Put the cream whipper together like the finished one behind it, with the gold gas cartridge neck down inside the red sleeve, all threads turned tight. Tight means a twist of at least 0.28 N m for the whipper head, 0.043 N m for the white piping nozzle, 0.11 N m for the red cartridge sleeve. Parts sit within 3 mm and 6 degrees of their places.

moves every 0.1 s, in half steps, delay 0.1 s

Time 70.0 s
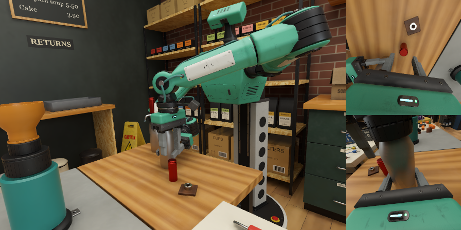C510 R488568419446526420417500555060e475545545 L495557395500600500430500428050e582475377

hold
hold
hold
L502510501
L503526499
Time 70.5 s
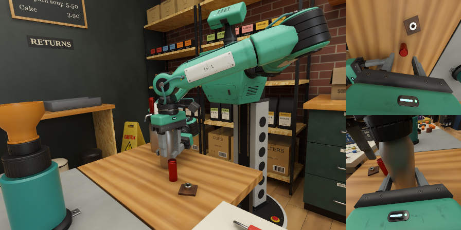C510 R488568419446526420417500555060e475545545 L495557395500600500430500429050e582475377

L505540498
L503544499
L502542501
L501532503
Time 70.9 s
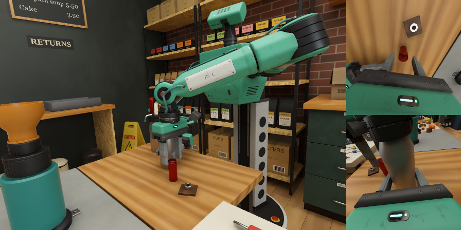C510 R488568419446526420417500555060e475545545 L496565395500600500430500429050e582479377

L501516503
hold
hold
L501498503498500499466
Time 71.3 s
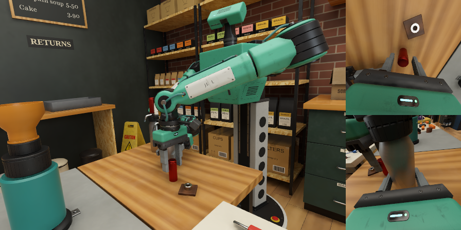C510 R488568419446526420417500555060e475545545 L496570395500600500430500429050e581481377

hold
hold
hold
hold
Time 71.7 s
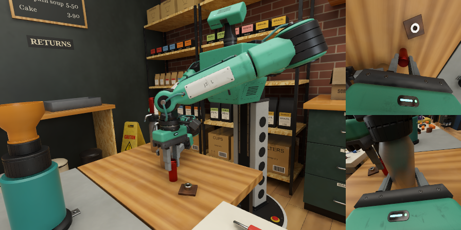C510 R488568419446526420417500555060e475545545 L496570395500600500430500429027e581481377

hold
L501476503
L501450503e502476501
L501412503e513458499
L503384503e515452500
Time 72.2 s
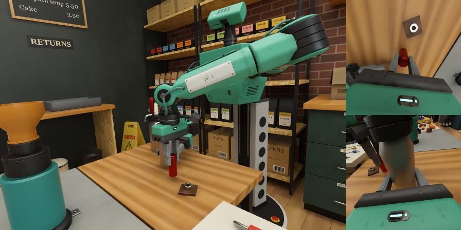C510 R488568419446526420417500555060e475545545 L496563395500600500430500429027e582479377

L501366503e514450502
L500364504500498500500e511448505
L500370509500492500500e507448508
L499380513500478500500e502450510
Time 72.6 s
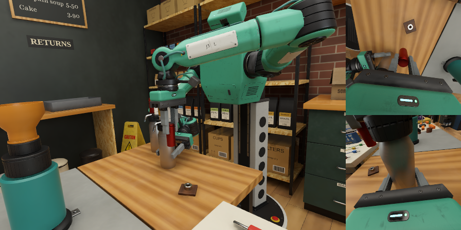C510 R488568419446526420417500555060e475545545 L496536395500600500431500428027e586468377

L499406517500444500500e495458511
L498430519500410500500e492464512
L497444521503392499500e490466513
L496446524503390499500e490468513
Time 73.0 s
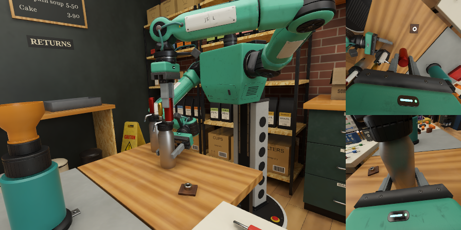C510 R488568419446526420417500555060e475545545 L495519398500600499471499404027e586459379

L496450529500390500500e487466514
L497456531500388500500e486466516
L495462535500388500500e485464518
L493468539502390501500e482466520
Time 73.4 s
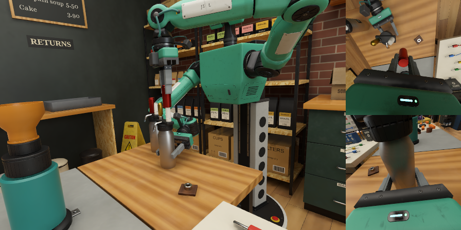C510 R488568419446526420417500555060e475545545 L494509403500600500548500412027e585451382

L491474544502390501500e482466520
L491480549502390501500e479468521
L491488553500388500500e476466524
L492494556500388500500e474466528
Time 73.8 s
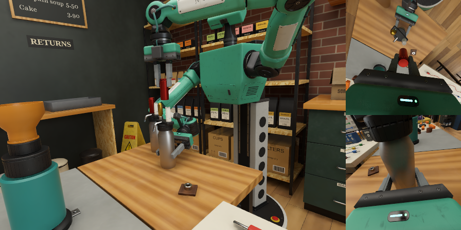C510 R488568419446526420417500555060e475545545 L492504412500600500596500473027e582444386

L490496557502390501500e473466530
L491496555502394501500e473468530
L493496545500416500500e476474524
L497498531500442500500e481482518
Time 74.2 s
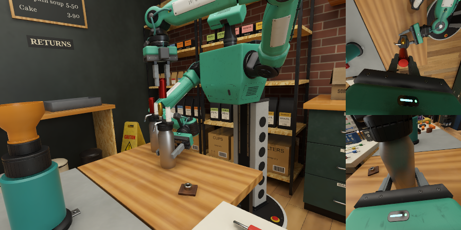C510 R488568419446526420417500555060e475545545 L490504423500600500588500547027e578436392

L499498517500470500500
hold
hold
hold
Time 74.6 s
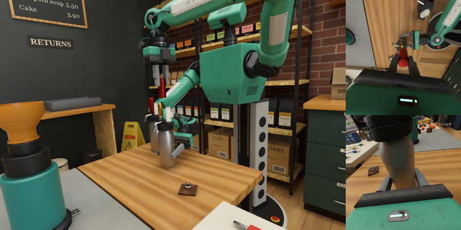C510 R488568419446526420417500555060e475545545 L490504425500600500578500563027e576433395

hold
L501498503
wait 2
L495502506500486500500
L489506510500474500500
L486510511500468500500
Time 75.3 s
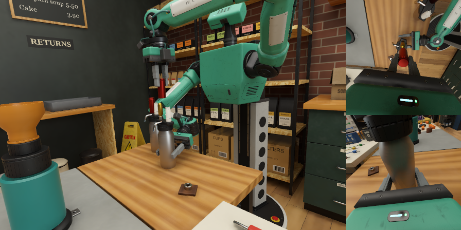C510 R488568419446526420417500555060e475545545 L489505426500600500574500568027e576433395

L487510509500470500500
L492522507500482500500
L498536505
L501556503e484518497
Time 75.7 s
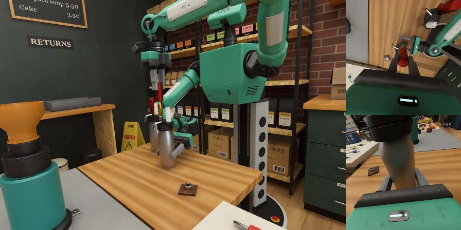C510 R488568419446526420417500555060e475545545 L486509427500600500562500579027e572433396

L501564503
L501558503500512500500
L501542503499526502500
L502526501499534502500
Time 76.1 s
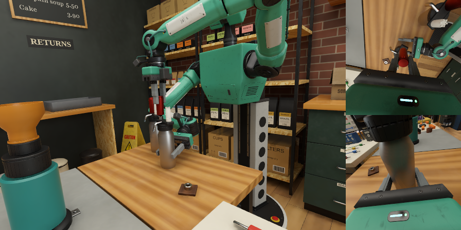C510 R488568419446526420417500555060e475545545 L486521427500600500566500575027e569437395

L502516501500540500500
L502508501500568500500e493522492
L502506501497598501500e496526489
L503506499497616501500
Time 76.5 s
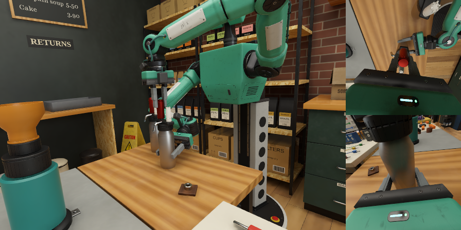C510 R488568419446526420417500555060e475545545 L487523427500600500590500543027e569442393

L501506498498620499500e496534485
L499506497500620500500
L501506498497618501500e496528489
L501506498497618501500
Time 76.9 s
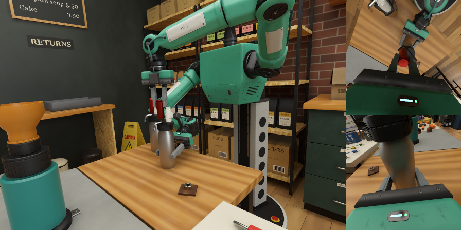C510 R488568419447526420417500555060e475545545 L487523427500600501592500461027e569447390

L501506498499618502500e498526490
L499506497500620500500
L499506497497618501500e494526493
L498506499497620501500
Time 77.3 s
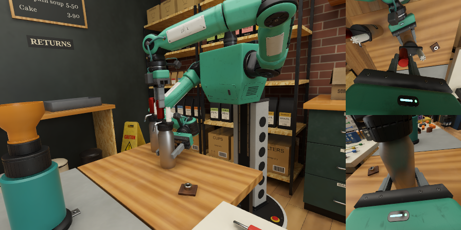C510 R488568419447526420417500555060e475545545 L486524427500600501531501405027e569452388

L500506500497618501500e494522495
L500504500497620501500
L500504500497618501500e493520497
L500504500497618501500
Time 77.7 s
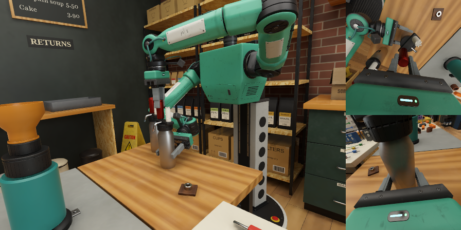C510 R488568419447526420417500555060e475545545 L486524427500600501450501414027e569457386

L498504499497620501500e495518498
L498504499497618503500
L500504500497618503500e495516498
L500504500497620503500
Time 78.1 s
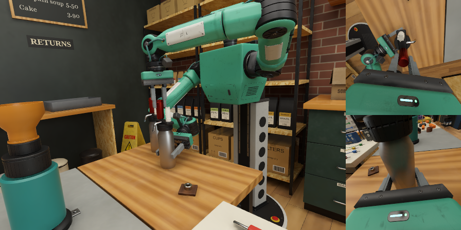C510 R488568419447526420417500555060e474545545 L486524427501600501402501481027e569460385

L499504502497618503500e497518497
L499504502498620504500
L499504502499620502500e500518496
L500504500499620502500
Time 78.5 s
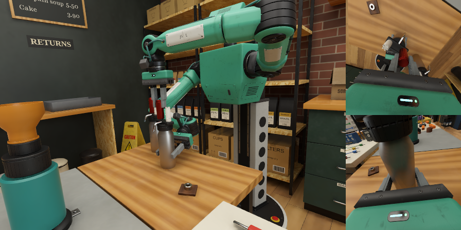C510 R488568419447526419417500555060e475545545 L486524427501600500421501561027e568464385

L501504503499620502500e499514497
L502504501499618502500
L502502501499610502500e499514497
L502502501499572502500
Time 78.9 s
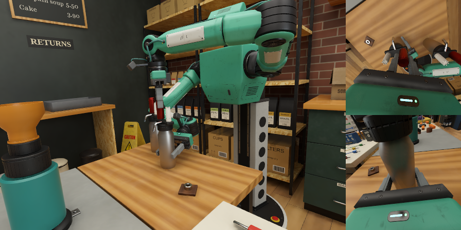C510 R488568419447526420417500555060e475545545 L486524427500600500493500600027e568466384

hold
L501502503498506499500
hold
hold
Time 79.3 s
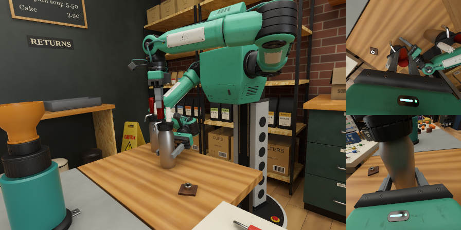C510 R488568419446526420417500555060e475545545 L486524427500600500515500599027e569467384

L502502501498500499512
hold
hold
hold
